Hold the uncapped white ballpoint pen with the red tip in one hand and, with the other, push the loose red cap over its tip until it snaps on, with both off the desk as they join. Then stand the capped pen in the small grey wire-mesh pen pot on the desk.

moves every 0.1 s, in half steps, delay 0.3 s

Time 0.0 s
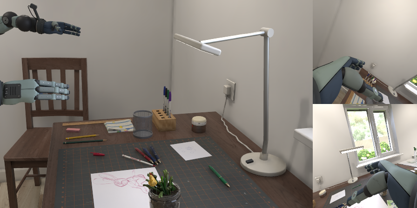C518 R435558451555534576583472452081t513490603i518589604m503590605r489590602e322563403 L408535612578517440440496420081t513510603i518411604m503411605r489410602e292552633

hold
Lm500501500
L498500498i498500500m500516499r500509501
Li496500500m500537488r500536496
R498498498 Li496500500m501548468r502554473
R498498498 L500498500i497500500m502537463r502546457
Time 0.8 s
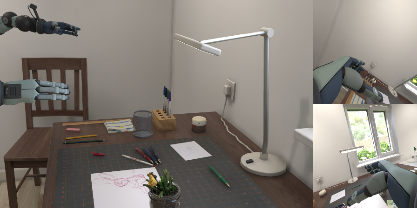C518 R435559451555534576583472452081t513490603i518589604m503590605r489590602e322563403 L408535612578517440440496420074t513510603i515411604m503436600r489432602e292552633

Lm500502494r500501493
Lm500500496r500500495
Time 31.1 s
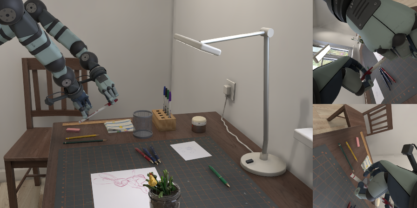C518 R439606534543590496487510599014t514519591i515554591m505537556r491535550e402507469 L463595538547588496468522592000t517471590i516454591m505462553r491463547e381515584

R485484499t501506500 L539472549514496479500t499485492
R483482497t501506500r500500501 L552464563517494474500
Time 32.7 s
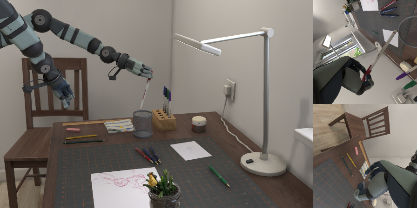C518 R424595529543590497487510599018t514518591i514561591m505536562r491534555e390496462 L497578577586541532463505593000t518471591i516454591m505462553r491463547e386525587

hold
L497494513505500497500
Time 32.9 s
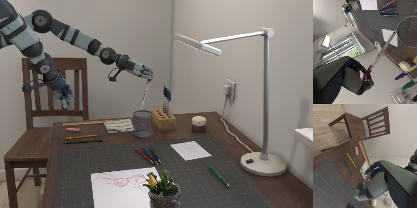C518 R424595529543590497487510599018t514518591i514561591m505536562r491534555e390496462 L498579577586540532463505593000t518471591i516454591m505462553r491463547e386525587

L495494524507500494500
L494516522507500494500e504520518
L492546510
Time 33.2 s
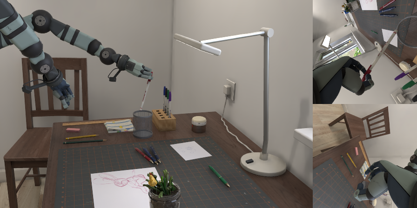C518 R424595529543590497487510599018t514518591i514561591m505536562r491534555e390496462 L497579577586540532463505593000t518471591i516454591m505462553r491463547e386526586

L491564498t498485492
L492568491
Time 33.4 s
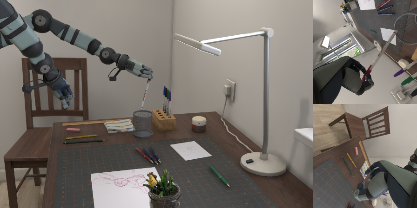C518 R424595529543590497487510599018t514518591i514561591m505536562r491534555e390496462 L497578580586538533463503593000t518471591i516454591m505462553r491463547e386525587

L492568489
R498498498 L490566490
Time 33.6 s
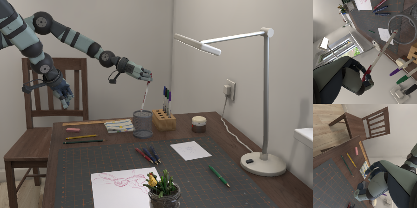C518 R424595529543590497487510599018t514518591i514561591m505536562r491534555e390496462 L497583581587536534463502593000t518471591i516454591m505462553r491463547e386528589

L490554492502502498500
L493540493
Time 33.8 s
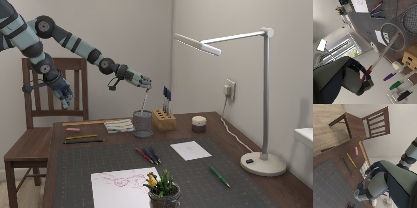C518 R424595529543590496487510599018t514518591i514561591m505536562r491534555e390496462 L496591580587536534463502593000t516471591i516454591m505462553r491463547e388532589

L495526495500500500500
L495516497
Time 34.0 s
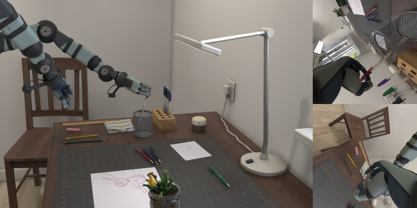C518 R424595529543590497487510599018t514518591i514561591m505536562r491534555e390496462 L495598580587536534463502593000t514471591i516455591m505462553r491463547e389537589

hold
hold
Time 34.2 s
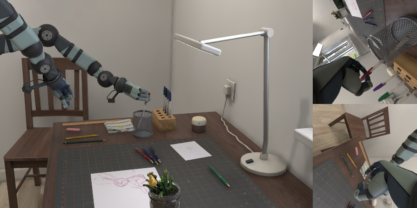C518 R424595529543590497487510599018t514518591i514561591m505536562r491534555e390496462 L495603579587535534463502593000t514471591i516455591m505462553r491463547e390540588

L498498500
hold
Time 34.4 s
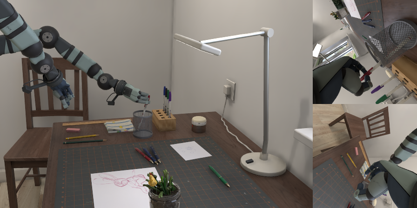C518 R424595529543590497487510599018t514518591i514561591m505536562r491534555e390496462 L495605578587536534463502593000t514471591i516455591m505462553r491463547e391541588

Lt503486492i503514491
L498498498t501493497i501507496
Lt500501500i500501500
